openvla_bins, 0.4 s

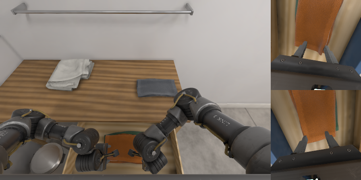R 45 344 665, -14 35 93, 1 -93 35, 60. L -147 343 664, 15 35 93, -1 94 -35, 59. Base. Head 0 52. Camera 1519, 0 -61 -79

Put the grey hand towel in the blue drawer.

128 123 122 128 128 128 140 128 122 122 128 128 128 137 128 128 128 128 128
